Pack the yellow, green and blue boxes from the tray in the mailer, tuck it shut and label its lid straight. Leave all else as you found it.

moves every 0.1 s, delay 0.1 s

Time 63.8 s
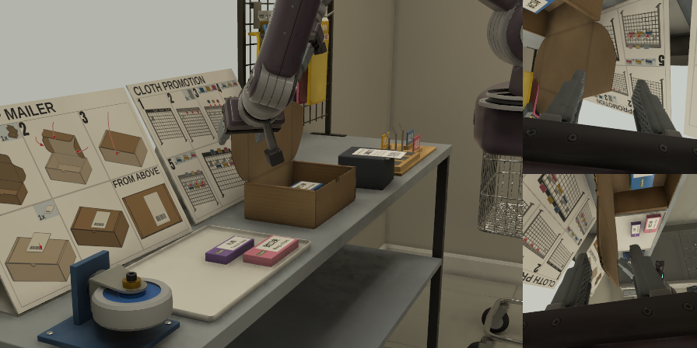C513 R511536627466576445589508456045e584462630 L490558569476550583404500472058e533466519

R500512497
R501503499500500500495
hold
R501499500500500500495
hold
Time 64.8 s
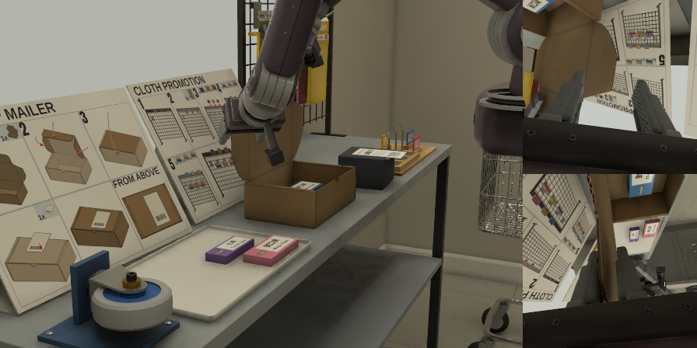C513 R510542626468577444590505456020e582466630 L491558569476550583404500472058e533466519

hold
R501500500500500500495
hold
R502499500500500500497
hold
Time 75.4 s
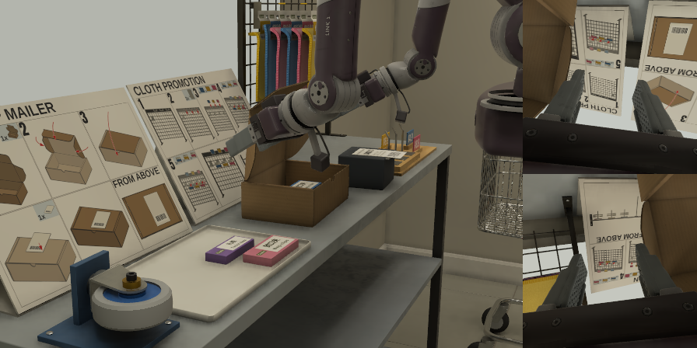C513 R537559660414550508491500400061e605466637 L493561561439550562429500430060e539464523

R467497504 L487499516500497499500
R467496501500499500500 L483498520
R470496497 L484497522
R481498489 L494497521
R492499483 L507498518
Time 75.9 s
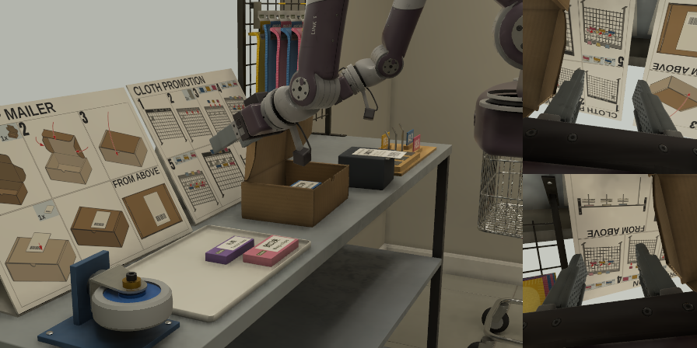C513 R519558661414550505495500400061e596469637 L485561571437550560431500427060e539465531

R500500479 L514499514
R503500478 L516500511
R502500480 L515501511
R500500482 L513501511
R502501485 L512501509
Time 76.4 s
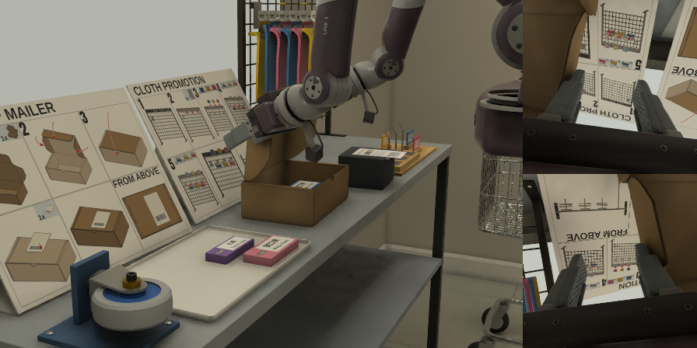C513 R519558651414550505494500400060e594469631 L491562579437550559431500427060e542465538

R506503486 L514502505
R513506486 L518506500
R517510488 L519510495
R518514489 L519513493
R517516490 L518515493
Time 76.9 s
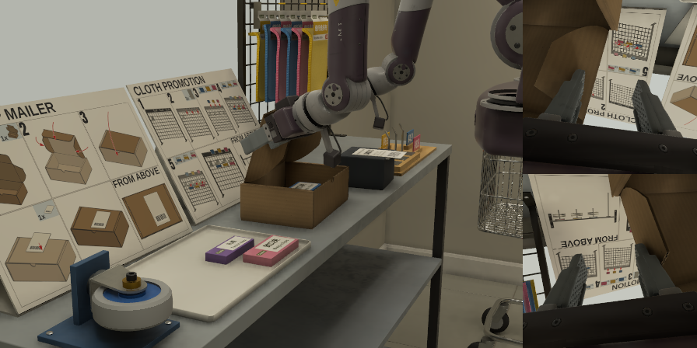C513 R524561645413549505494499400059e595469628 L500565579437550559432500427059e543466541

R517518490 L516516493500500500500
R516520491 L515517494
R515520492 L514518494
R513520493 L513519494
R511520494 L511519495
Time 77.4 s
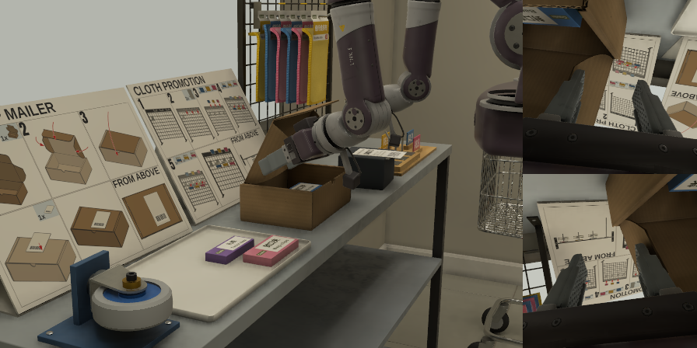C513 R532570641413550505494499400060e595474629 L508574576437550559432500427060e541475543

R510519495 L509518496
R506511497 L505511497
R503503499
L502499499
hold
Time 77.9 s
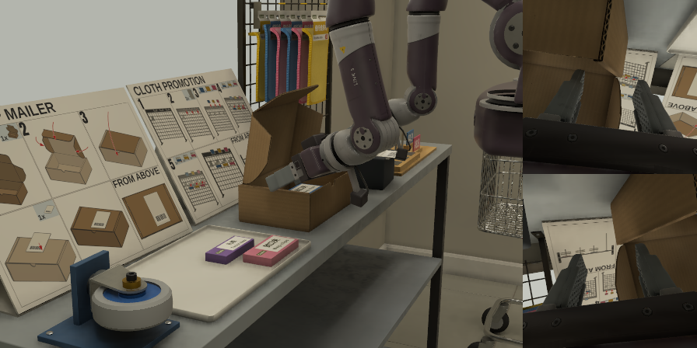C513 R535577639414550505494500400061e593481631 L510580574437550559432500427060e539483544

hold
hold
R505497510 L496497491
R509492519501499500500 L491494483500501500460
R509481519505496500500 L484492490499508500460
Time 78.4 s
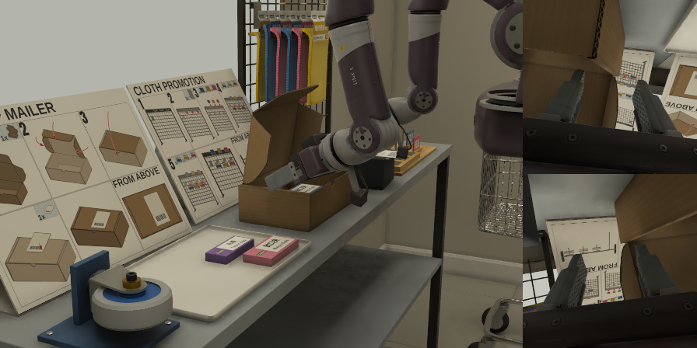C513 R537576642414550505495500400061e594480632 L509580572437550559431500427060e538482542

R506468512510492499500 L479491504497516500460
R501454500517486497500 L474490517494524499476
R497444488523480496500 L471489527493531499500
R493444474528476496500 L471490533492535499500
R489450461530474496500 L474493536491537499500
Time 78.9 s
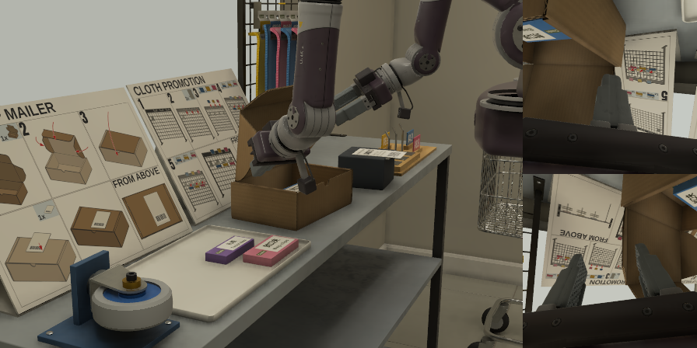C513 R538554643415553499519529406061e605462630 L496575580466556576408497461000e533476531

R485461451529473496500 L480498539491538500500
R483471445528474496500 L488504540491537500500
R483481441527476496500 L497511540491535500500
R484488441524478497500 L506515538492533500500
R488494450519482498500 L512517531494526500500
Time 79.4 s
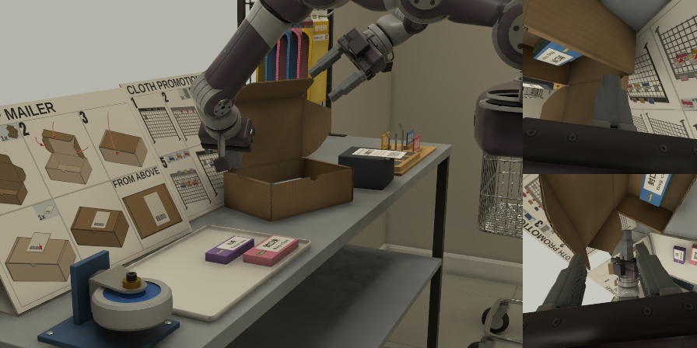C513 R529538616422562493557566451061e613447609 L488577601520568570404497529000e526489540

R491497464513487498500 L514515523496518500500
R496499479506493499500 L510508513498509500500
R500499492502497500500
hold
hold
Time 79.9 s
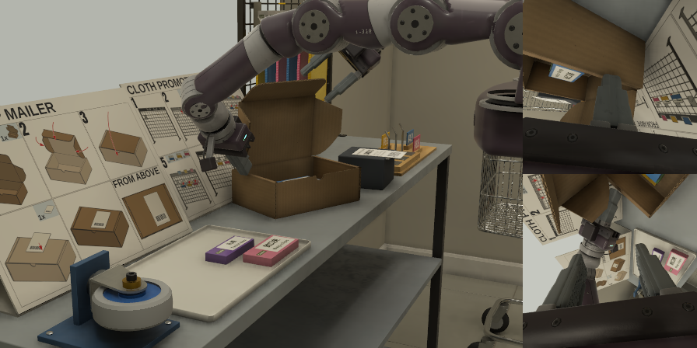C513 R526537603425566492565571472061e615448602 L492583609535572560414501550000e526507549

hold
hold
R509499505495504501500 L500496491
R517499512490509502500e503493505 L499493484500499500534e498496495
R524501521485514503500 L501491482500496500500
